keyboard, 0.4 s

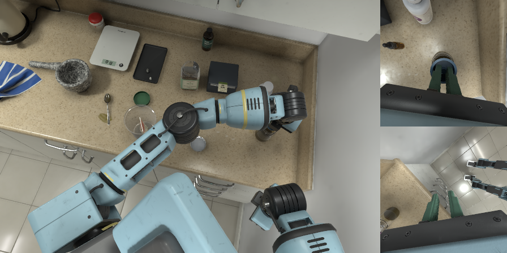R 249 777 41, 5 100 -4, -61 0 -79, 22. L 343 822 338, 12 98 16, 81 -1 -58, 11. Base. Camera 962, 5 93 36, 100 -5 0

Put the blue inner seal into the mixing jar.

L> d2 f14 w2 x3
